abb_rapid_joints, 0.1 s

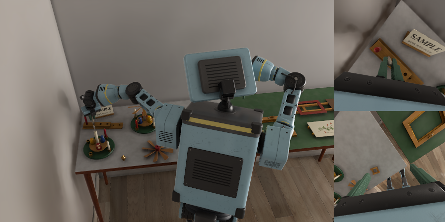R joints 137 12 -94 91 -67 91 -102, 449 1 316, 0 0 -100, 0 -100 0, 110. L joints 112 48 111 54 91 64 125, 268 858 79, 17 20 -96, 77 -64 0, 11. Torso joints 439. Base. Camera -1053 -118 1462, 72 25 -65, 31 -95 -3
T_ROB_R: MoveAbsJ [136.8,12.4,-93.8,90.9,-66.8,91.1,-102.0], vmax, fine, tool0;
T_ROB_R: g_MoveTo 110.0;
T_ROB_L: MoveAbsJ [112.3,48.1,110.8,53.7,91.1,64.1,125.1], vmax, fine, tool0;
T_ROB_L: g_MoveTo 11.4;
Set_torso [438.8];
Set_base [0.0,0.0,0.0];

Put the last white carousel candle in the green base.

T_ROB_R: MoveAbsJ [136.8,12.4,-93.8,91.0,-66.8,91.1,-102.0], vmax, fine, tool0;
T_ROB_L: MoveAbsJ [116.7,46.8,106.2,57.2,90.2,66.6,123.4], vmax, fine, tool0;
T_ROB_L: g_MoveTo 8.4;
